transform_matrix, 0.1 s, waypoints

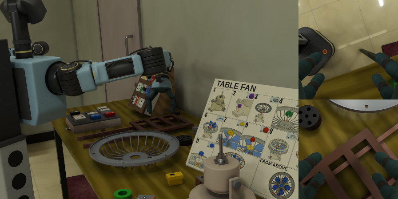R 433 -338 97, -43 -18 -89, -41 91 2, 77, tips 19 -47 131, 19 47 131, -19 47 131, -19 -47 131. L 293 312 150, -17 20 -97, 77 64 0, 77, tips 19 47 131, 19 -46 131, -19 -47 131, -19 47 131. Base. Camera -727 -1148 481, 78 58 -23, 59 -81 -6
right matrix: -0.804 -0.415 -0.426 0.433 -0.375 0.910 -0.177 -0.338 0.461 0.017 -0.887 0.097; gripper: 0.077; thumb: 0.019 -0.047 0.131; index: 0.019 0.047 0.131; middle: -0.019 0.047 0.131; ring: -0.019 -0.047 0.131
left matrix: -0.618 0.769 -0.166 0.293 0.742 0.640 0.200 0.312 0.260 0.000 -0.966 0.150; gripper: 0.077; thumb: 0.019 0.047 0.131; index: 0.019 -0.046 0.131; middle: -0.019 -0.047 0.131; ring: -0.019 0.047 0.131
base: 0.000 0.000 0.000

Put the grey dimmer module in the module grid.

right matrix: -0.390 -0.897 -0.205 0.465 -0.793 0.441 -0.421 -0.462 0.468 -0.001 -0.884 0.082; middle: -0.019 0.046 0.131
left matrix: -0.618 0.769 -0.167 0.293 0.742 0.640 0.199 0.312 0.260 -0.001 -0.966 0.149; index: 0.019 -0.047 0.131; ring: -0.019 0.045 0.131
